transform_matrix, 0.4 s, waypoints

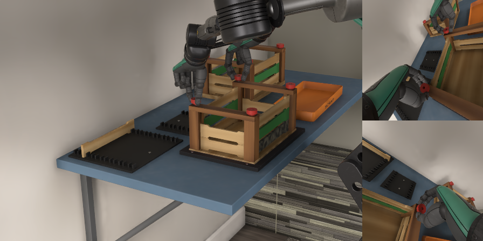R 518 -126 157, -1 0 -100, 99 -16 -1, 19, tips 16 30 124, 24 63 125, 7 64 125, -10 41 57, -22 41 52. L 519 123 158, 0 0 -100, -75 66 0, 19, tips 14 -30 124, 25 -63 126, 7 -63 125, -10 -40 59, -21 -40 53. Base. Camera -285 1435 667, 51 -79 -35, -84 -54 -3
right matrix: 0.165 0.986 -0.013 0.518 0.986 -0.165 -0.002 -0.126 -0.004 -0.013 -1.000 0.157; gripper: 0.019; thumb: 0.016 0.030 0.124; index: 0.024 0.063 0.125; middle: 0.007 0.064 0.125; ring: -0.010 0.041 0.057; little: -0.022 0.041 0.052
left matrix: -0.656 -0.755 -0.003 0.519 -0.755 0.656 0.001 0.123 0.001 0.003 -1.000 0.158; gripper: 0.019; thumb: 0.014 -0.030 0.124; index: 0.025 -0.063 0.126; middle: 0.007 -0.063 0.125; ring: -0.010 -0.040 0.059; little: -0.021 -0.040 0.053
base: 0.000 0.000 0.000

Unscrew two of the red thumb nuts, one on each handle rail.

right matrix: -0.476 0.879 -0.019 0.517 0.879 0.476 0.002 -0.127 0.011 -0.016 -1.000 0.155; gripper: 0.004; thumb: 0.016 0.052 0.117; index: 0.022 0.055 0.122; middle: 0.005 0.054 0.121; ring: -0.010 0.042 0.057; little: -0.022 0.042 0.051
left matrix: -0.051 -0.999 0.004 0.520 -0.999 0.051 0.006 0.123 -0.006 -0.003 -1.000 0.159; gripper: 0.004; thumb: 0.018 -0.053 0.115; index: 0.022 -0.049 0.121; middle: 0.006 -0.050 0.120; ring: -0.011 -0.042 0.057; little: -0.021 -0.041 0.052
